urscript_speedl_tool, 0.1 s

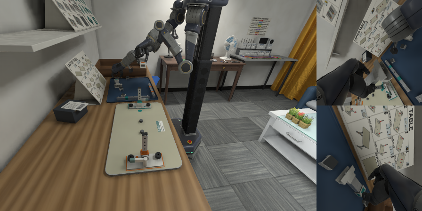R -320 418 1153, -20 84 51, -93 0 -36, 24, tips 15 20 125, 15 74 126, 7 44 74, -10 40 66, -21 39 60. L -92 235 943, 8 93 -36, 98 0 21, 13, tips 15 -28 124, 16 -66 125, 7 -45 62, -10 -43 56, -22 -42 51. Base. Camera 1298, 3 51 86, 100 -5 0

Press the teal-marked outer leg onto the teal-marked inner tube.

speedl(in_tool([0.036, 0.003, 0.046, -0.03, -0.05, -0.02]), a=5) # right
rq_move(192) # right
set_thumb([0.000, 0.000, 0.000]) # right
set_index([0.000, 0.000, 0.000]) # right
set_middle([0.000, 0.000, 0.000]) # right
set_ring([0.000, 0.000, 0.000]) # right
set_little([0.000, 0.000, 0.000]) # right
speedl(in_tool([0.000, 0.000, 0.000, 0.00, 0.00, 0.00]), a=5) # left
rq_move(255) # left
set_thumb([0.000, 0.000, 0.000]) # left
set_index([0.000, 0.000, 0.000]) # left
set_middle([0.000, 0.000, 0.000]) # left
set_ring([0.000, 0.000, 0.000]) # left
set_little([0.000, 0.000, 0.000]) # left
set_base([0.000, 0.000, 0.00])
